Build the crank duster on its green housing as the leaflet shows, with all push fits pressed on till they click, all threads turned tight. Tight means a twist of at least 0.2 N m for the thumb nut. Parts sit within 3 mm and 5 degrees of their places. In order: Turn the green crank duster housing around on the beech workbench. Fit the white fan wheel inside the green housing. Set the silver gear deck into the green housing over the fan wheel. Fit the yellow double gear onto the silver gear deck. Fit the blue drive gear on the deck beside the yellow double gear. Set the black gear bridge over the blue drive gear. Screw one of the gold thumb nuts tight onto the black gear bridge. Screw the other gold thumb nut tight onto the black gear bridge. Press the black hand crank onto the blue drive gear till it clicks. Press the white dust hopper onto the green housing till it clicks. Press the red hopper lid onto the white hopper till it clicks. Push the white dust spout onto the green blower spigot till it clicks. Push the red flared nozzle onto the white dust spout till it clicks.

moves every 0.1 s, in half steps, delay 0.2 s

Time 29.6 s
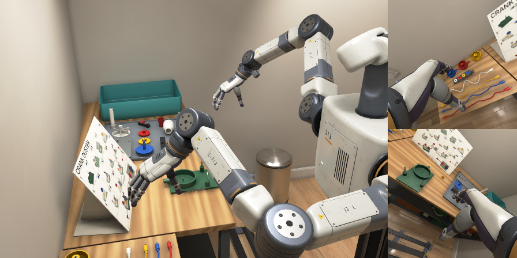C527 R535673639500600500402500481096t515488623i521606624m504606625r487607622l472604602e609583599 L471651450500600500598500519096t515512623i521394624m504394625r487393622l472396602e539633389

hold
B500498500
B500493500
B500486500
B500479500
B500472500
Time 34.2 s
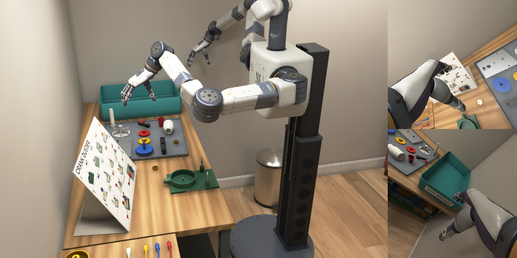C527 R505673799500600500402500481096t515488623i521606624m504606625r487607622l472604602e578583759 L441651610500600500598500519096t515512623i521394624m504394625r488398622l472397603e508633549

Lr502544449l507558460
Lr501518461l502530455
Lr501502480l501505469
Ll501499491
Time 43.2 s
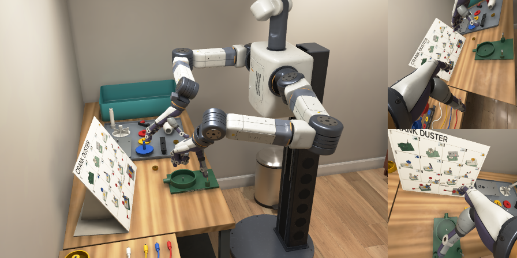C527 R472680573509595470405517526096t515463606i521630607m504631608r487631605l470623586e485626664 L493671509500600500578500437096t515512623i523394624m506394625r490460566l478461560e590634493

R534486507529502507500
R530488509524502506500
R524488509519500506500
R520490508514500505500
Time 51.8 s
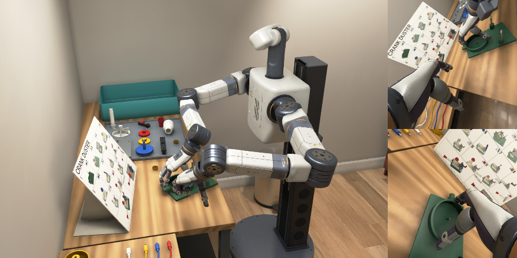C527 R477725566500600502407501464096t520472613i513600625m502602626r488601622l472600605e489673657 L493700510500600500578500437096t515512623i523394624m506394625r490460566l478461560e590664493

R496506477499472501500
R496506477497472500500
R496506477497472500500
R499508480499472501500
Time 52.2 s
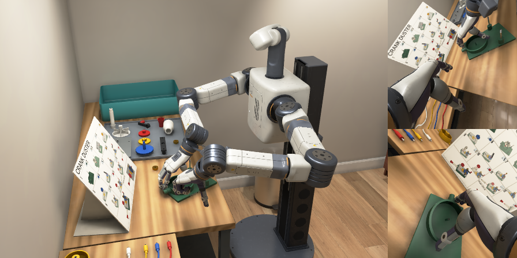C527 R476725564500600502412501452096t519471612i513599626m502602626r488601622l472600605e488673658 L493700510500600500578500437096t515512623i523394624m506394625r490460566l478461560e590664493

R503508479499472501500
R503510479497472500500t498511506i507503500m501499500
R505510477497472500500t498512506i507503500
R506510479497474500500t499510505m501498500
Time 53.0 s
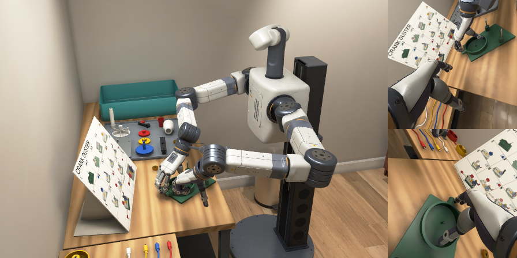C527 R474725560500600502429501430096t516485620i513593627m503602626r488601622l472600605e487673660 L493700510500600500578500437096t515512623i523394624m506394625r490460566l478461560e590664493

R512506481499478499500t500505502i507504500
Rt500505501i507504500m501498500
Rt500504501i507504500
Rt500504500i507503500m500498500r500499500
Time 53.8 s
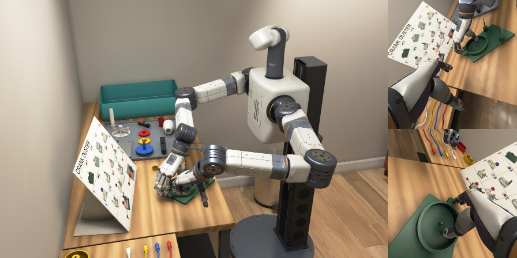C527 R474725558499600500439499421073t515502625i516589627m504592625r488596622l472596606e487673661 L493700510500600500578500437096t515512623i523394624m506394625r490460566l478461560e590664493

Rt501513498i502488499m500493500r500493500l500493500
Rt501511497m500494499r500495500l500495500
R503500500t501509497i501487498m500494499r500495500l500496500
Rt501523490i501470494m501477497r500485500l500486500
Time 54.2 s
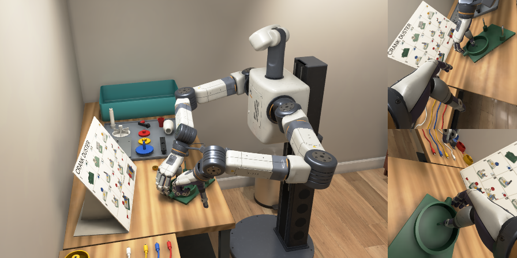C527 R474725558498600500438499421041t516524627i520580626m504579625r488582622l473583609e487673661 L493701509500600500578500437096t515512623i523394624m506394625r490460566l478461560e590664493

Rt501521491i501474495m501478498r500478500l500479500
Rt501517492m500483498l500482500
Rt501508496i499480494m500491499r500487500l500487500
Rt500505498i499488496m500496499r500497500l500497500
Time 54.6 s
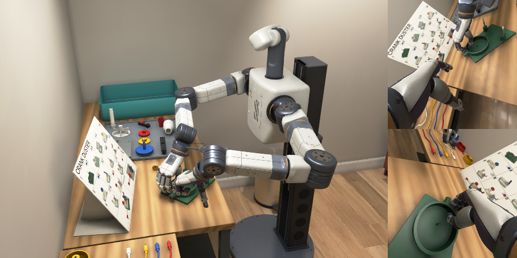C527 R473725558498600500438499421000t517545618i521563625m505558622r488564622l472566610e487673661 L493701509500600500578500437096t515512623i523394624m506394625r490460566l478461560e590664493

R501502501t500501500i500498500m500501500r500505500l500505500
R500498500t500499500i500503500m500504500r500510500l500508500
R497482500t500497500i500506500m500507500r500510500l500509500
R499464501500502500500t499492502i500509500m500511501r500512500l500511500
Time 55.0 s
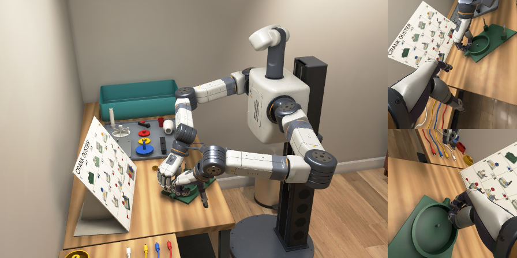C527 R473725558498600500439499421000t517544619i521562625m504556623r488560622l472563610e487673661 L493700509500600500578500437096t515512623i523394624m506394625r490460566l478461560e590664493

R502446510500508500500t498482504i500510500m500512501r500510500l500511500
R508438521501514499500t498483505m500510502r500506500
R513440536501524499500t499486503i500503500m500506501
R517454546500534497500t499492502m500504501l500500499e491468522
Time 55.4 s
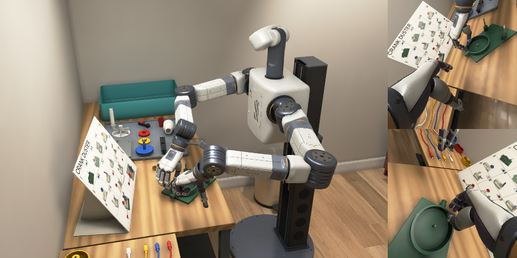C527 R474717559499600500436499423024t516532622i521572625m504569624r488574622l472576610e486668662 L493701509500600500578500437096t515512623i523394624m506394625r490460566l478461560e590664493

R519468550499536499500t500495501e491470524
R519478553500536500500e494480519
R519486553501538499500
R519492553501538499500t500499500
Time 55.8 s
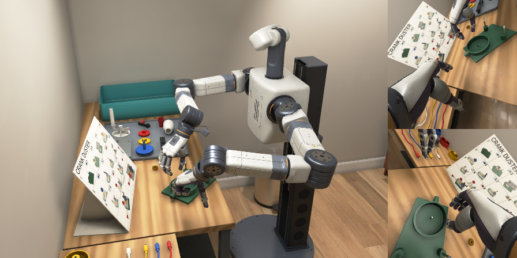C527 R478708569500600499420499441038t515520624i521574625m504574625r488575622l472576609e484663667 L493701509500600500578500437096t515512623i523394624m506394625r490460566l478461560e590664493

R519500553501538499500
R519504553501536499500
R517504549501534499500
R516504542501530501500i500501500
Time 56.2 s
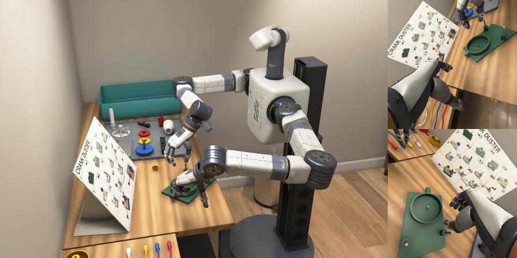C527 R482706580500600499406500465039t515520624i521574625m504574625r488575622l472576609e483662671 L493700509500600500578500437096t515512623i523394624m506394625r490460566l478461560e590664493

R512504531501522501500
R508504521501514499500
hold
hold
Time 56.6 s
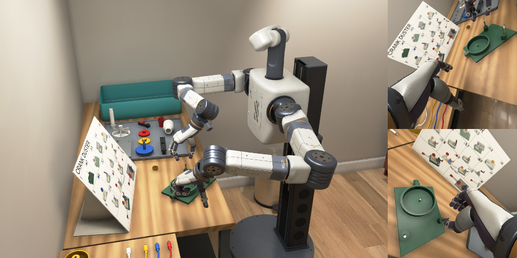C527 R485707588500600499401500484040t515519624i521574625m504574625r488575622l472577609e483663672 L493700509500600500578500437096t515512623i523394624m506394625r490460566l478461560e590664493

hold
hold
Rt500498500i500502501m500501500
Rt500490501i501511502m500507501r500491496l501498500
Rt500479501i502522501m501518502r501473481l504481495
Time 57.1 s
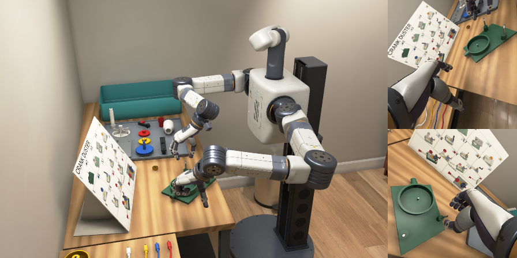C527 R485707589501600500401500485040t515519624i521575625m504574625r488575622l472577609e483663672 L493700509500600500578500437096t515512623i523394624m506394625r490460566l478461560e590664493

Rt500473499i502523499m502526501r502466461l507465478
Rt500478497i502520497m502524499r502476455l505467460
Rm501515498r502491468l503482460
Rt500495499r501499486l501497474
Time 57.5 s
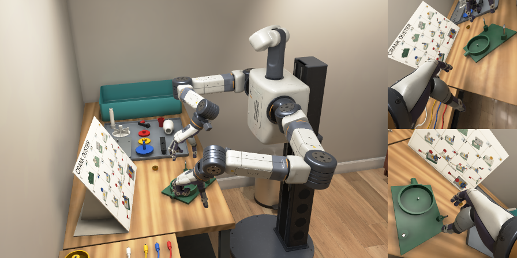C527 R485707589501600500401500485086t515495625i523598626m505596627r489543593l477548596e483663672 L493700509500600500578500437096t515512623i523394624m506394625r490460566l478461560e590664493

Rr500500496
Rr500501495l500501496
hold
Rr500501497
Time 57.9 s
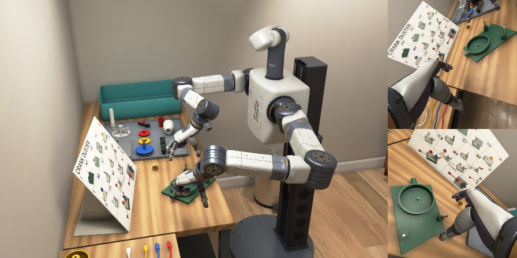C527 R485707589501600500401500485096t515488623i524606624m506606625r490539570l479539561e483663672 L493700509500600500578500437096t515512623i523394624m506394625r490460566l478461560e590664493

hold
hold
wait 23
R501514501t500508501i500494501m500495500
R503532503501502501500t500517501i500485501m500487500e500508500
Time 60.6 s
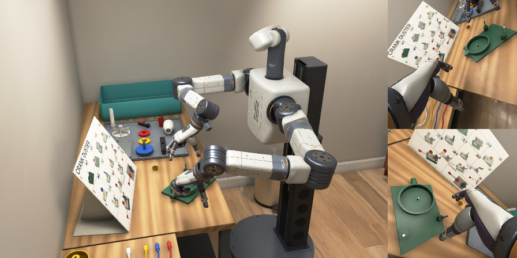C527 R485707589501600500401500485096t515488623i524606624m506606625r490540566l479539560e483663672 L493700509500600500578500437096t515512623i523394624m506394625r490460566l478461560e590664493

R504548504t500516501i500485501
R504554504t500513500i500488500m500488500
R503554503t500514500i500488500m500488500
R501550501t500514500i500488500m500488500
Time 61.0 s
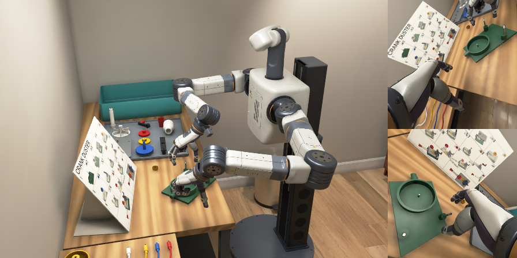C527 R486716590500600500401500486071t515505624i524590625m506593625r490540566l479539560e483667672 L493701509500600500578500437096t515512623i523394624m506394625r490460566l478461560e590664493

R500542500t500514500i500488500m500488500
R500534500t500510500i500488500m500488500
R500520500t500508500i500493500m500488500
Rt500502500i500495500m500495500
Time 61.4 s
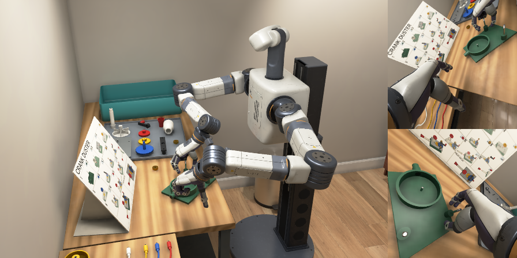C527 R486725590500600501401500486040t515521624i524575626m506577625r490540566l479539560e484673672 L493700509500600500578500437096t515512623i523394624m506394625r490460566l478461560e590664493

Rt500502500i500497500m500495500
Rt501506499i500495499m500497499r500500499l500500499
Rt500503500i500495500m500496500r499500500
Rt500503500i500495500m500496500r499500500
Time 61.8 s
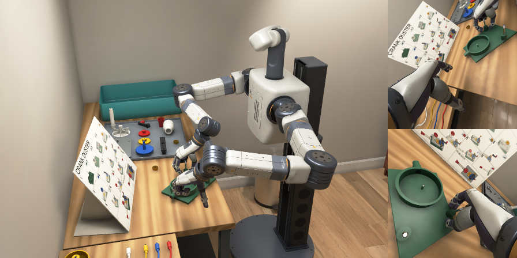C527 R486726590500600500401500486028t515525624i524568625m506569625r490540566l479539560e484673672 L493700509500600500578500437096t515512623i523394624m506394625r490460566l478461560e590664493

Rt500502500i500496500m500496500r500500501
Rt500503500i500495500m500496500l501500500
Rt500504500i500495500m500496500
Ri500496500m500496500
